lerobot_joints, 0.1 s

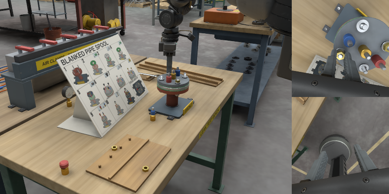R joints 130 48 -121 127 -75 21 0, 426 -329 318, 0 0 -100, -27 -96 0, 57. L joints 101 -4 -135 61 -53 31 -152, 635 82 152, 0 0 -100, -73 68 0, 16. Torso joints 813. Base. Camera -201 807 541, 73 -53 -42, -59 -81 0
{"right_j1.pos": 130.3, "right_j2.pos": 47.9, "right_j3.pos": -120.8, "right_j4.pos": 126.6, "right_j5.pos": -75.0, "right_j6.pos": 21.0, "right_j7.pos": -0.3, "right_grip.pos": 52, "left_j1.pos": 101.4, "left_j2.pos": -4.0, "left_j3.pos": -134.9, "left_j4.pos": 61.0, "left_j5.pos": -52.7, "left_j6.pos": 30.8, "left_j7.pos": -152.2, "left_grip.pos": 15, "t1.pos": 813.4, "forward.pos": 0.0, "left.pos": 0.0, "turn_left.pos": 0.0}

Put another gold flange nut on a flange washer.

{"right_j1.pos": 130.2, "right_j2.pos": 47.9, "right_j3.pos": -120.8, "right_j4.pos": 126.5, "right_j5.pos": -75.0, "right_j6.pos": 21.0, "right_j7.pos": -0.3, "right_grip.pos": 52, "left_j1.pos": 101.3, "left_j2.pos": -4.0, "left_j3.pos": -135.0, "left_j4.pos": 60.8, "left_j5.pos": -52.6, "left_j6.pos": 30.8, "left_j7.pos": -152.3, "left_grip.pos": 24, "t1.pos": 813.3, "forward.pos": 0.0, "left.pos": 0.0, "turn_left.pos": 0.0}
